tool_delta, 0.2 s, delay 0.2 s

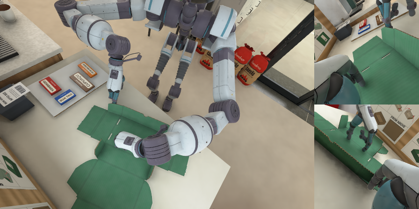R -97 695 450, 0 100 0, -19 0 -98, 57, tips 21 4 153, 22 110 155, 8 54 93. L -21 717 183, 0 100 -1, 93 0 -36, 48, tips 21 -11 153, 20 -106 154, 9 -54 91. Base. Camera 740, 14 85 50, 99 -16 0

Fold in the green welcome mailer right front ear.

R500553490500500500489t500507500i500491493m500500500 L500502520496501500504t500503500i502499500m500500500 B500500500
